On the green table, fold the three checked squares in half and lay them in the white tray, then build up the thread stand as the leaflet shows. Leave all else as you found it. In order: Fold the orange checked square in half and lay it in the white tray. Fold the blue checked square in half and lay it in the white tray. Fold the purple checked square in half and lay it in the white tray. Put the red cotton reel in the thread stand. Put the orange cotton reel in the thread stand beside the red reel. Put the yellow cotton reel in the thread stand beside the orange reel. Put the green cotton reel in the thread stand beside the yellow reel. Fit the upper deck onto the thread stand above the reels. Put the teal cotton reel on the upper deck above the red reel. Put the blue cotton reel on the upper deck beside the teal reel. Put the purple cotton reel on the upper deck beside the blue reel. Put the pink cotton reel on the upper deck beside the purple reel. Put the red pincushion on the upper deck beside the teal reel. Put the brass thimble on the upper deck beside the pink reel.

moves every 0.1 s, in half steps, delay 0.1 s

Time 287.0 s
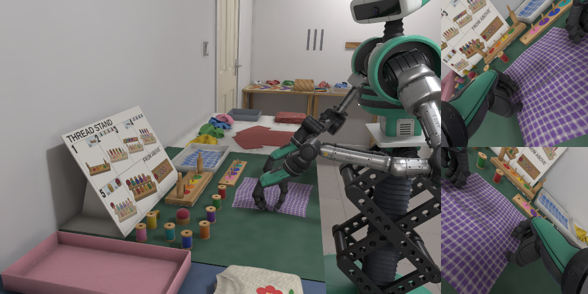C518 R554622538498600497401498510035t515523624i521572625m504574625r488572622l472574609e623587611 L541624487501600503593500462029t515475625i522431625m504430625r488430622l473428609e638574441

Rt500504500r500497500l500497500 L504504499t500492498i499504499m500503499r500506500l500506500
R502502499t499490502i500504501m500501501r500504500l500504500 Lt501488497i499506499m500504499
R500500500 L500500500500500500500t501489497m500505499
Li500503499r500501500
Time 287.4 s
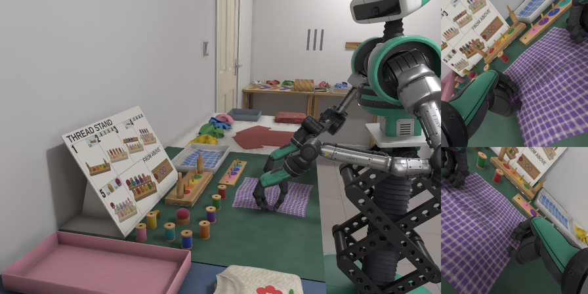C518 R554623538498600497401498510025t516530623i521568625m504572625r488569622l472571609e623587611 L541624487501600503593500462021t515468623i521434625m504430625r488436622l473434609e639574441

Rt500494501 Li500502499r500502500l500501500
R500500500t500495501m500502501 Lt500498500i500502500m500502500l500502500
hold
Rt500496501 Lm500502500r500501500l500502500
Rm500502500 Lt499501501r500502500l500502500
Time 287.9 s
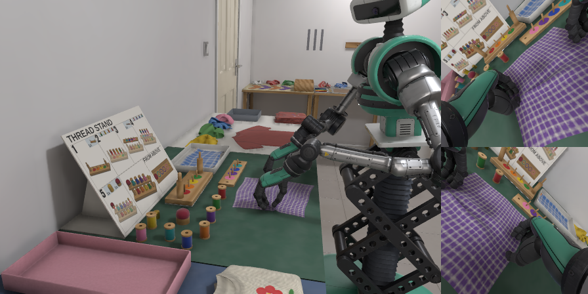C518 R554622538498600497401498511037t515521625i521573625m504573626r488574622l472575609e623587611 L541624487501600503593500462009t516461622i520439624m504435625r488438622l473436609e639574441

R500498500t500496500i500502500m500503500r500501500l501501500 L500496500t499503501i500499500r500501500l500501500
R500494500t500495500 L497492500t499508502i500496501m500497501r500497500l500496500
R500488500499500498500t500493500i500504500m500503500r500504500l500504500 L496486501500500497500t499511502i501494501m500496501r500493500l500493500
R498484501t500495500i500506500m500505500r500507500l500507500 L496484501t500517502i501488501m500490501r500487500l500489500
R498486501 L496488501t500516501i500488500m500489500r500486500l500487500
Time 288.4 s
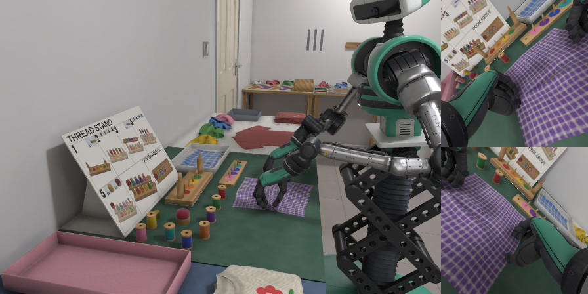C518 R554621538498600497401499510045t515516625i521575625m504576626r488575622l473577609e623587611 L541623487502600503593499462018t515468624i521435625m504434625r488436622l472434609e638574440

Rt500499500 L498494501i500491500l500490500
L500498500
hold
hold
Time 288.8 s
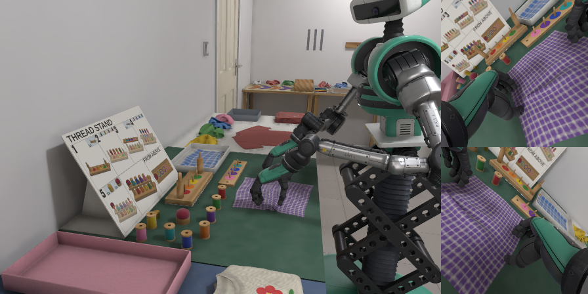C518 R554620538499600496401499511052t515513625i521580625m504581626r488581622l473583609e622587611 L540621487502600503593499462044t515483625i521423625m504423625r488422622l472421609e637573440

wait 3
L498504501
L494508502499500498500
L491510502
L493510501
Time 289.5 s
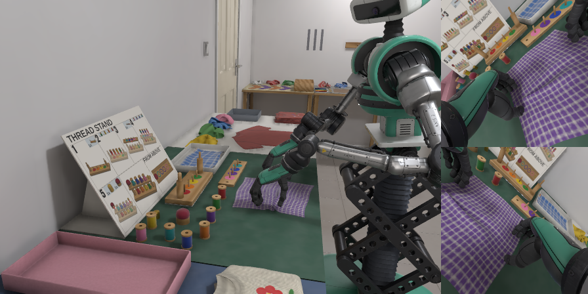C518 R554620538499600497401499511052t515513625i521580625m504581626r488581622l473583609e622587611 L540622487503600503593498462045t515483625i521423625m504423625r488422622l472421609e636574440

L496508501
hold
L500500500500498500500
hold
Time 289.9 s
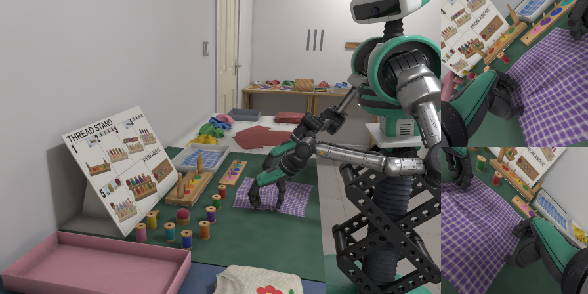C518 R554620538499600497401499511052t515513625i521580625m504581626r488581622l473583609e622587611 L539624487503600502593498462045t515483625i521423625m504423625r488422622l472421609e635574441

hold
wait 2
L501502502
L501504502
L500506500
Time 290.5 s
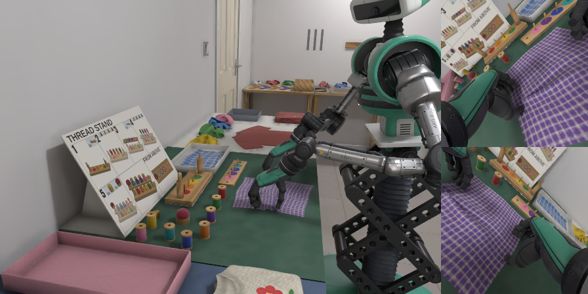C518 R554620538499600497401499511052t515513625i521580625m504581626r488581622l473583609e622587611 L539624487503600502593498463045t515483625i521423625m504423625r488422622l472421609e635574441

L500506500
hold
Lm500499501
Lm500498501
L503506500
L504506499i500499500
L506506498
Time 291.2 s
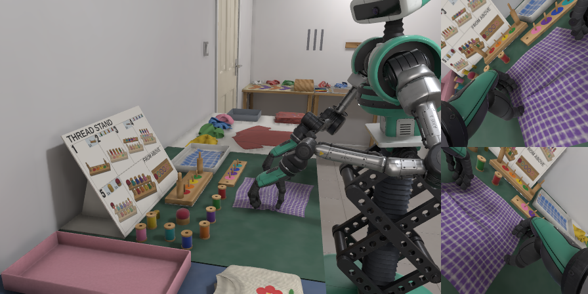C518 R554620538499600497401499511052t515513625i521580625m504581626r488581622l473583609e622587611 L538624487502600502593499463045t515484624i521423625m504424625r488422622l472421609e636575441

L507506499m500498501
L509506498
hold
L509506498m501500501
